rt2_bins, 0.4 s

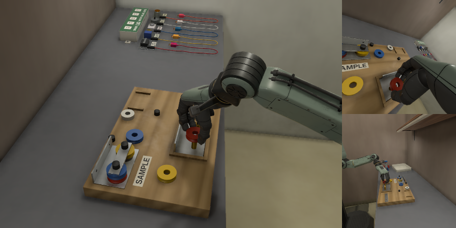R 500 -199 98, -4 -1 -100, 51 -86 -1, 41, tips 20 27 149, 31 87 150, 8 87 150, -14 51 67. Base. Camera 543 410 633, 3 -78 -62, -100 -6 3

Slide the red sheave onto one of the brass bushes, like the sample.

0 128 128 118 128 128 128 197 128 128 128 128 128 128 128 128 128 128 128 128 128 128 128
